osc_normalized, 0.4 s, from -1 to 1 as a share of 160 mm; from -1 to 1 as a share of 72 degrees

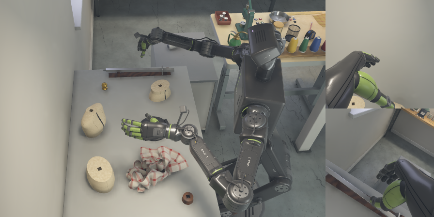R 626 -440 171, 24 11 -96, 37 -93 -1, 45, tips 15 17 125, 21 77 126, 4 77 125, -13 78 121, -28 80 109. L 515 258 411, 75 -59 -30, -66 -68 -31, 96, tips 15 12 123, 21 -106 124, 4 -106 125, -13 -107 122, -28 -104 102. Base. Camera 328 1161 1509, 6 -66 -75, -99 -14 4

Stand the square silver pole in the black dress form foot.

[-0.056, 0.002, -0.316, 0.000, 0.003, -0.080, 0.25, 0.000, 0.042, -0.004, 0.000, -0.029, -0.003, 0.000, -0.019, 0.000, 0.000, -0.026, -0.003, 0.000, -0.026, 0.000, 0.000, 0.000, 0.000, 0.000, 0.000, 0.000, -1.00, 0.000, 0.000, 0.000, 0.000, 0.000, 0.000, 0.000, 0.000, 0.000, 0.000, 0.000, 0.000, 0.000, 0.000, 0.000, 0.000, 0.000, 0.000]
